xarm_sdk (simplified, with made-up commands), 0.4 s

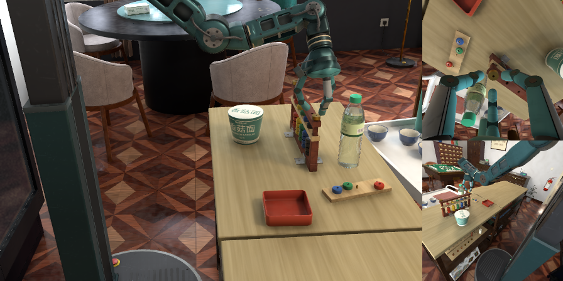R 594 -117 1001, 0 0 -100, -11 99 0, 38, tips 0 -27 152, 23 14 152, -23 14 152. Base. Camera 222 -1224 1492, 6 89 -46, 100 -9 -4
arm.set_servo_cartesian([594.2, -116.7, 1000.6, 179.9, 0.0, -173.4])
arm.set_gripper_position(216)
arm.move_thumb(0.0, -27.2, 152.3)
arm.move_index(23.4, 13.5, 152.2)
arm.move_middle(-23.4, 13.5, 152.2)
base.move(0.0, 0.0, 0.0)

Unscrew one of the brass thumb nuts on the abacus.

arm.set_servo_cartesian([594.0, -116.3, 994.4, 180.0, 0.1, -177.1])
arm.set_gripper_position(219)
arm.move_thumb(0.0, -27.7, 152.4)
arm.move_index(23.5, 14.0, 152.3)
arm.move_middle(-23.6, 14.0, 152.3)
